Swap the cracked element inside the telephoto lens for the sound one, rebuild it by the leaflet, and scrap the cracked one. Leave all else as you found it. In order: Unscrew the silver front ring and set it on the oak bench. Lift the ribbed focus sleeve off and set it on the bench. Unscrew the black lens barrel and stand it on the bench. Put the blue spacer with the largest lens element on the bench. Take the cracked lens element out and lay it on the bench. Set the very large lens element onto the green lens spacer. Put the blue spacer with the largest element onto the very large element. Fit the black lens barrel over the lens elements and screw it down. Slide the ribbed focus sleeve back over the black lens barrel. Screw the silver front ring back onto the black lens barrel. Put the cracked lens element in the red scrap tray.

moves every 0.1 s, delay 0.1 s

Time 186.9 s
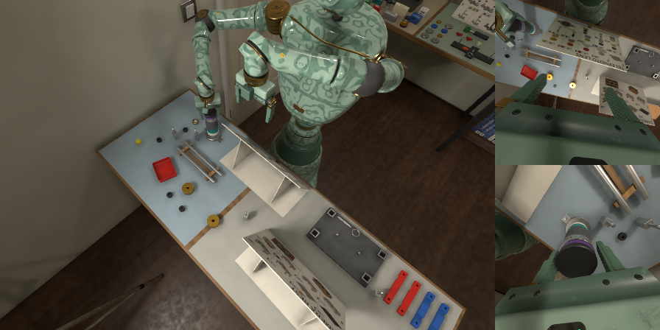C561 R455754452500600500403500474069e454678522 L504665388500600500575500434110e575623380

R501500500500498500500
hold
R500500500500500500460
R500499500500500500460
R500499500500500500460
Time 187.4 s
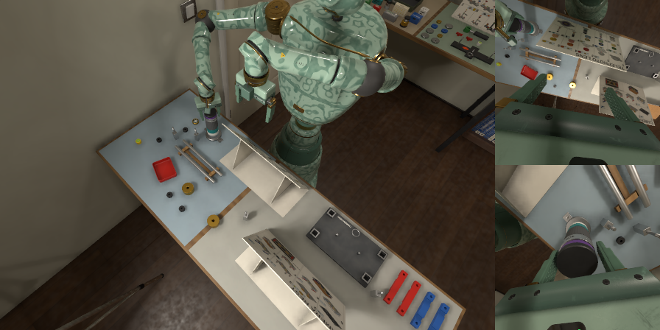C561 R456755452500600500405501469060e454678522 L504665388500600500575500434110e575623380

R500499500500500500490
R500499500500507500490
R500499500500519500490
R500499500500533500500
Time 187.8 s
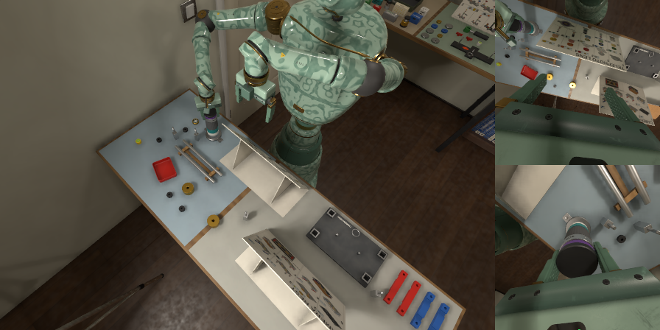C561 R456755452500600500403500476059e454678522 L504665388500600500575500434110e575623380

R500499500501545501500e499496499
R500499500501552501500
R500499500501555500500
R500499500501555500500
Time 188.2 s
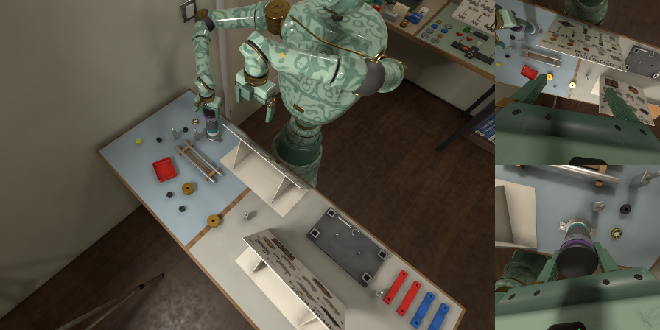C561 R456755452500600500410500543059e453677522 L504665388500600500575500434110e575623380

R500499500501555500500
R499499500501555501500e499496497
R499499500501555500500
R499499501502555500500
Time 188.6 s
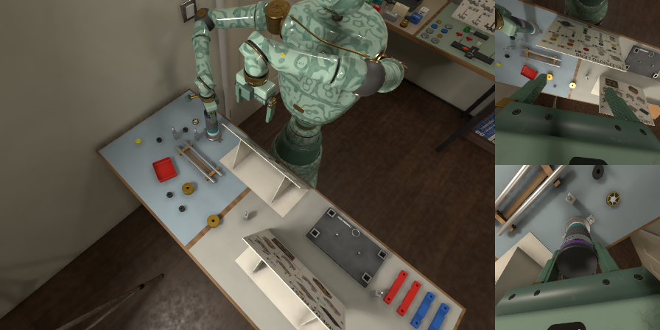C561 R456755451500600499470501595059e453677522 L504665388500600500575500434110e575623380

R499500501502555500500
R499500501502555500500
R499500501502555500500e498494496
R499500501502555500500
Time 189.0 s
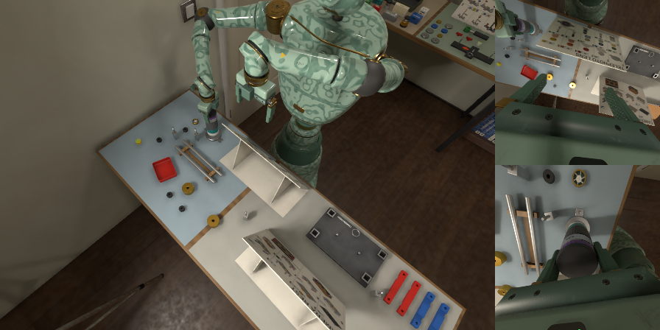C561 R456755451500600498549501587059e453676522 L504665388500600500575500434110e575623380

R500500502503555499500
R500500502502555499500
R500500502502555499500
R500500502502555499500
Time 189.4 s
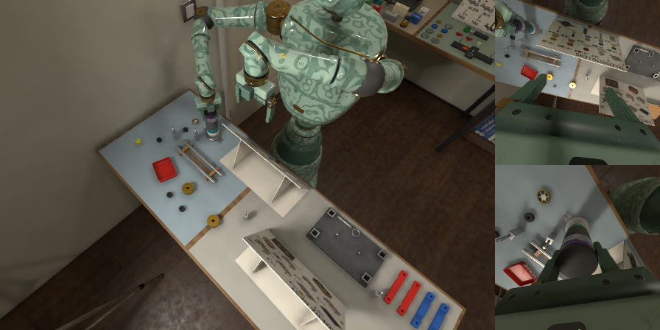C561 R456755451499600499597501523059e453674521 L504665387500600500575500434110e575623380

R500500502502555498500
R501500502501555498500
R501500502501555499500
R501500502501555499500
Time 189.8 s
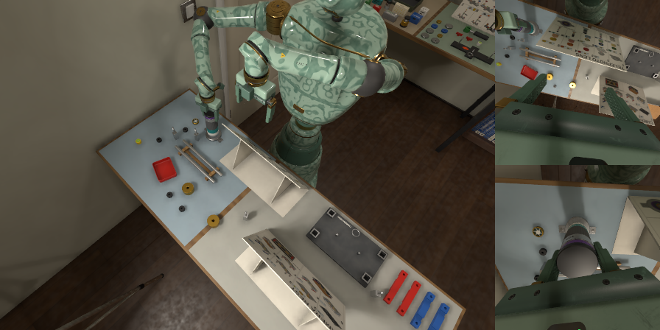C561 R455755451499600500583501444059e452674520 L504665387500600500575500434110e575623380

R501500502501555499500e499494498
R501500501501555499500
R501500501501555499500
R501500501500555500500
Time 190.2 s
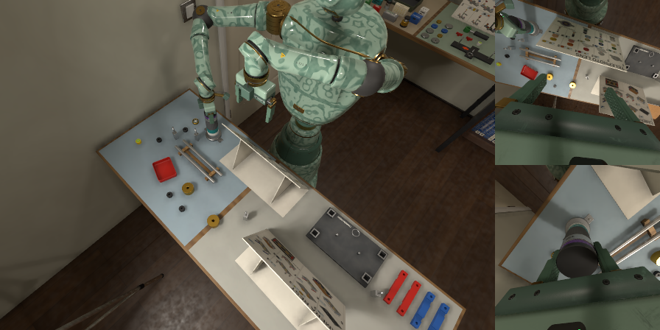C561 R455755451500600500516500401059e452672519 L504665388500600500575500434110e575623380

R501500501501555500500
R501500501501549500500
R501500501501539500500
R501500501501526499500
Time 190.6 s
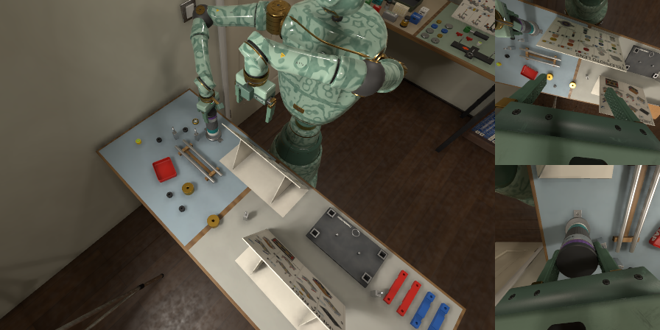C561 R455755452500600499444499417059e452672519 L504665388500600500575500434110e575623380

R501500501501512499500
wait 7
R502500501501500499510
hold
hold
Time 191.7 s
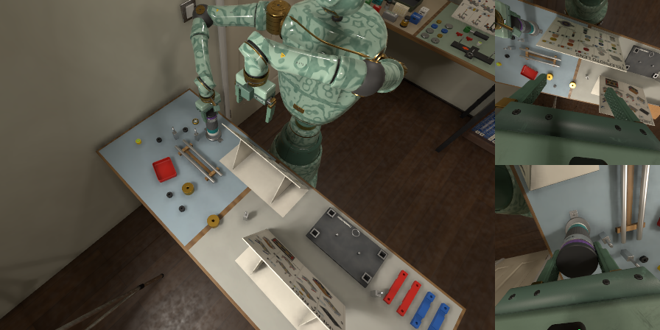C561 R455755452500600499431499428059e452671520 L504665388500600500575500434110e575623380

hold
hold
R500500500
R499500500500489500500
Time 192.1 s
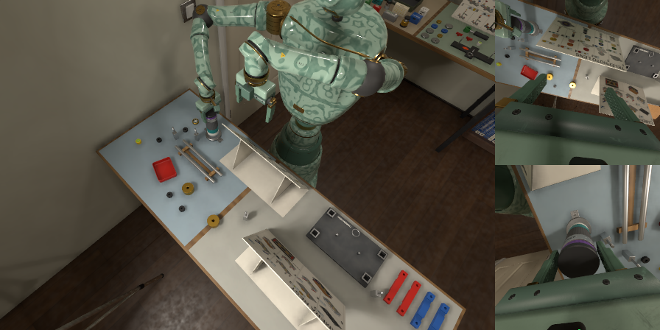C561 R456755452500600500431500428069e452671519 L504665388500600500575500434110e575623380

R500500500500470500500
R501499500499456500500
R500499500499448500500e500499500
R500499500499445500500
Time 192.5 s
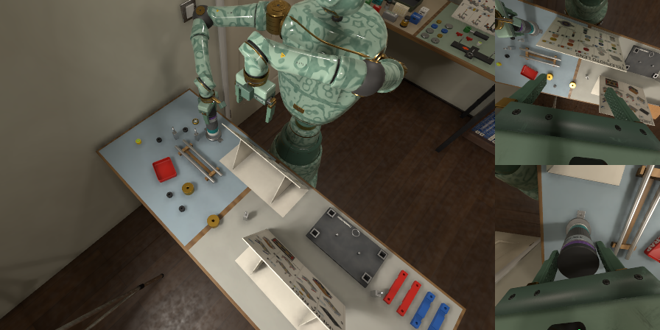C561 R456755452500600500472500404069e452672519 L504665388500600500575500434110e575623380

R500499500499444500500
R500500501499444500500
R500500501499445500500
R501499500499445500500
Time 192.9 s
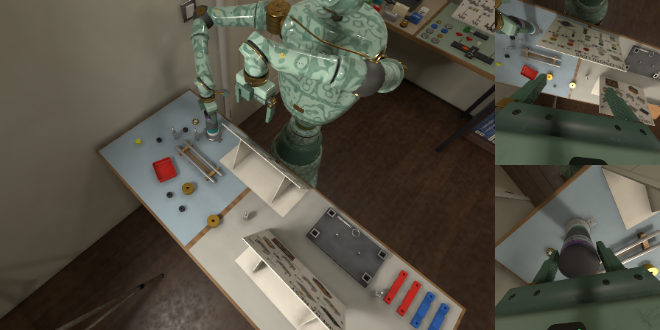C561 R456755452500600500552500415069e452673520 L504665388500600500575500434110e575623380

R501499500499444500500
R500500500499444500500
R500500500500445500500e500500499
R500500500500445500500
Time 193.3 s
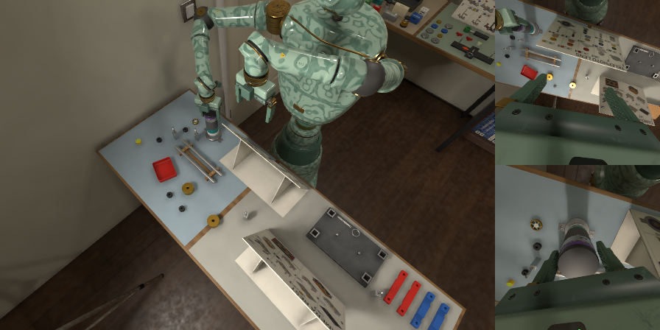C561 R455755452501600500598499481069e453674521 L504665388500600500575500434110e575623380

R500499500499444500500
R501499501499444500500
R501499501499444500500
R500500500499444500500
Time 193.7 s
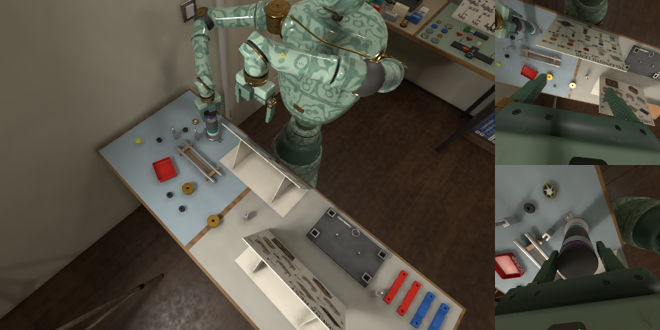C561 R456755452500600500580500560069e453675521 L504665388500600500575500434110e575623380

R500500500499445500500e500500500
R500499500499445500500
R501499500499444500500
R501500500499444500500
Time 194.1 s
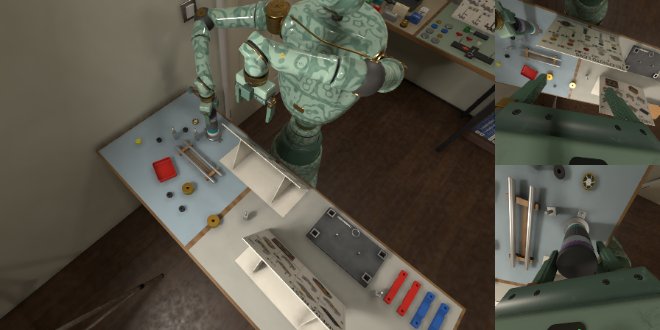C561 R456755452500600500510500600069e453676521 L504665387500600500575500434110e575623380

R500500500499444500500
R500500500499445500500
R500499500499445500500
R501499501499446500500e500500501
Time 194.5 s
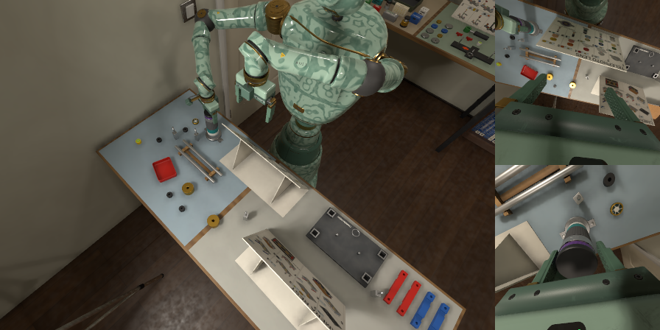C561 R456755452500600500433500574069e453677521 L504665388500600500575500434110e575623380

R501499500499449500500
R500500500500462500500
R500500500500482500500
hold
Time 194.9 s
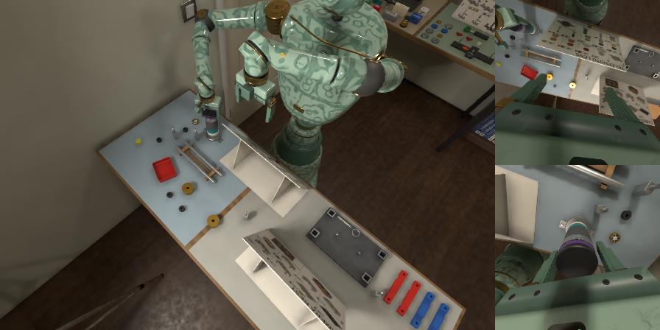C561 R456755452500600500402500519069e453678521 L504665388500600500575500434110e575623380

hold
R501499501500501500460
R500500500500500500460
R500500500500500500460
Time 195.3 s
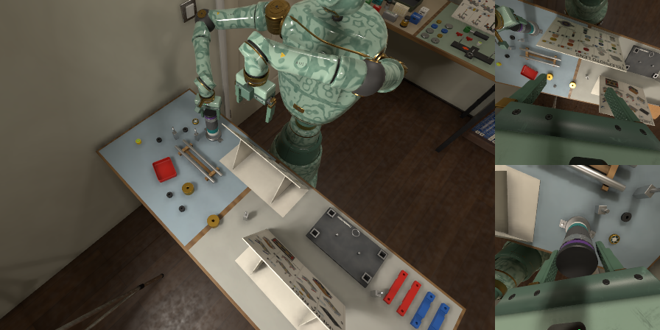C561 R456755452500600500402500519059e453678522 L504665388500600500575500434110e575623380

R500500500500500500490
R500500500500511500490
R500500500500529500490
R500500500500544500500
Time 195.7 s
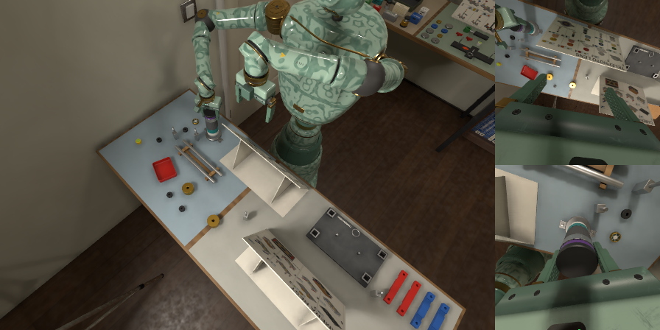C561 R456755452500600500405500530059e453678522 L504665388500600500575500434110e575623380

R500500500501551500500
R500500500501554500500e499496497
R499500500501556500500
R499500501501556500500
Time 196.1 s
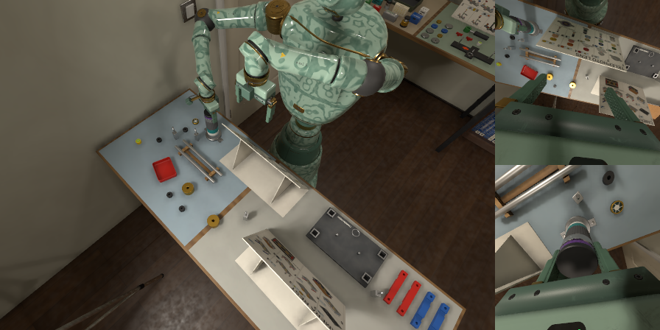C561 R456755452500600499452501588059e453677522 L504665388500600500575500434110e575623380

R499500501502556500500
R499500501502556500500
R499500501502556500500
R499500502502555500500e499496497
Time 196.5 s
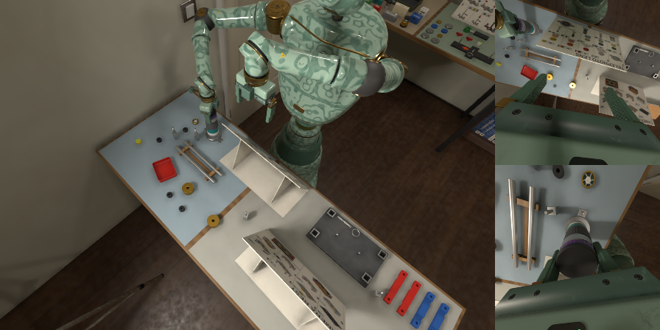C561 R456755451500600499533501594059e453676521 L504665387500600500575500434110e575623380

R499500502502555500500
R500500502502556499500
R500500502502556499500
R500500502502556499500
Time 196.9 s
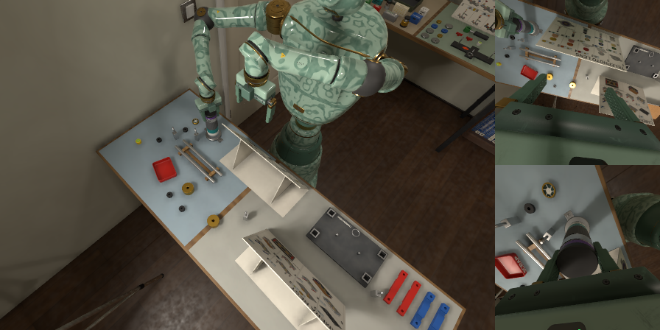C561 R456755451499600499592501539059e453675521 L504665387500600500575500434110e575623380

R500500502502556499500e499496498
R500500502501556499500
R501501502501555499500
R501501502501555499500
